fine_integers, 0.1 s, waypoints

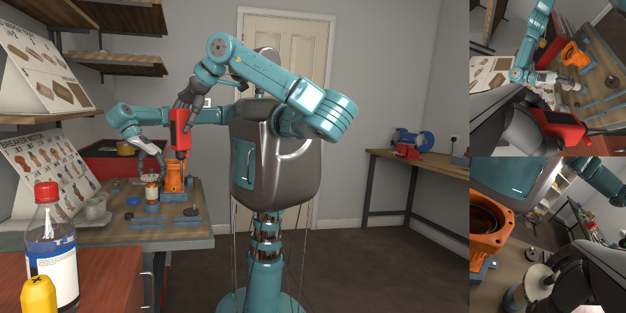R 501 42 143, 0 0 -100, -71 71 0, 62, tips 15 8 125, 22 85 125, 4 84 125. L 459 270 324, 35 9 -93, -23 97 0, 36, tips 16 -21 124, 22 -72 125, 4 -72 125. Base. Camera 644 979 392, -43 -88 -19, -90 43 3
50058,4180,14333,12042,-29013,-23,6160,1529,815,12482,2187,8502,12522,358,8448,12520,45924,26978,32414,-3203,27525,625,3607,1561,-2076,12422,2154,-7186,12528,440,-7179,12534,0,0,0

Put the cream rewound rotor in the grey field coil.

49737,4016,18849,12065,-29020,-53,4718,1809,4800,11572,2044,5738,12022,460,6898,12223,45781,26949,32529,-3343,27467,588,2128,1713,-4762,11629,2165,-5412,12069,502,-6434,12362,16,-9,1
